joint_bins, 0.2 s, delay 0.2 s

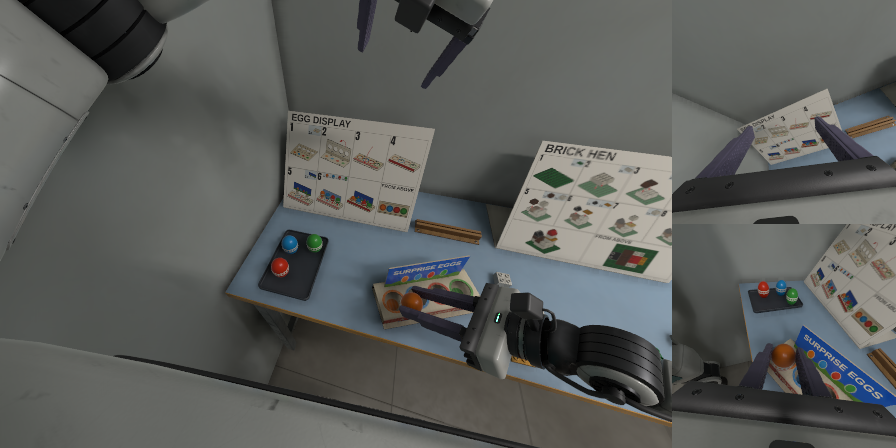R joints 17 75 -53 139 -127 27 0, 343 -111 105, 38 69 -62, 87 -48 0, 43. L joints 112 3 -80 75 -117 99 48, 602 -5 450, 71 12 -70, -18 -92 -34, 112. Torso joints 395. Base. Head 10 50. Camera 146 14 560, 63 11 -77, 18 -98 0

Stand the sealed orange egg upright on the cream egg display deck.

131 115 126 119 127 134 124 80 128 128 128 128 128 128 128 224 128 128 128 128 128 128
